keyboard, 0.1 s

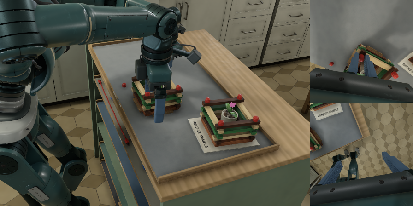R 21 490 642, 0 100 0, 19 0 -98, 110. L 75 666 1081, 1 100 0, 62 0 -78, 16. Base. Camera 781, 3 61 79, 100 -5 0

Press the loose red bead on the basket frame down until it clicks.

L> z10
